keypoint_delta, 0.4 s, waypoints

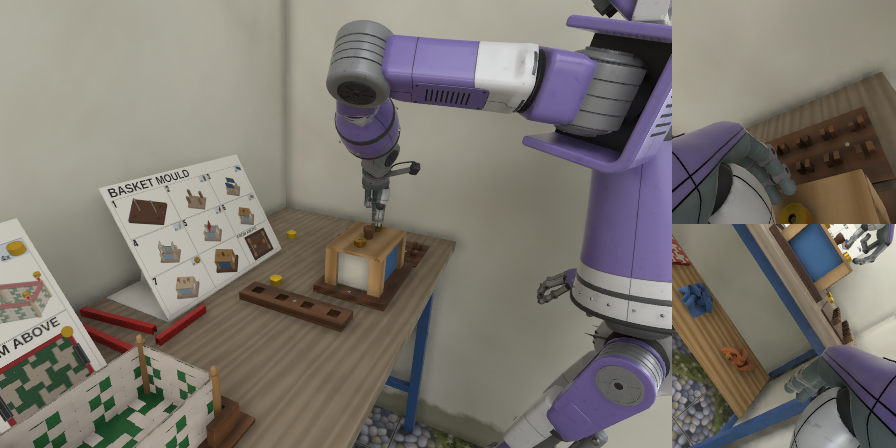R 603 534 876, -6 93 36, -96 -15 25, 96, tips 15 -12 123, 21 106 124, 4 106 125, -13 107 122. L 121 352 963, 0 100 0, -8 0 -100, 33, tips 15 -22 124, 24 -71 125, 6 -71 126, -10 -41 66. Base. Camera 1303, 1 36 93, 100 -4 0

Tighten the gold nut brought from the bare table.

R500500500t500500500i500500500r500500500 L498499502533500512466501484t500500500i500501500m500500500r500500500 B500500500
